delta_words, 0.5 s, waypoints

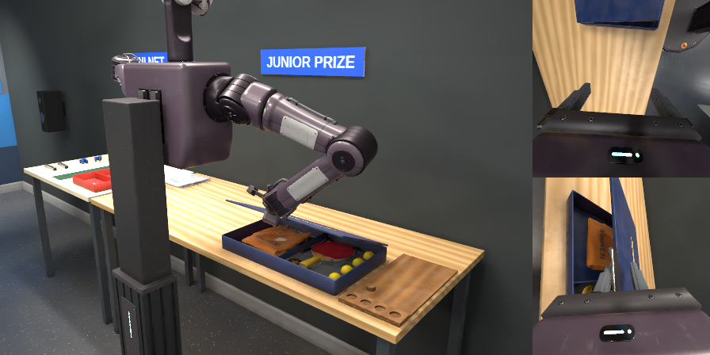R 30 504 1372, 2 52 85, 44 -77 46, 32. L -214 358 1682, 9 99 10, -68 14 -72, 110. Base. Camera 1500, 0 27 96, 100 1 0

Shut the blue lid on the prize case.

R left 16 down 40 near 17 tipaway 3 tipright 3 close 1 L right 0 B500500500
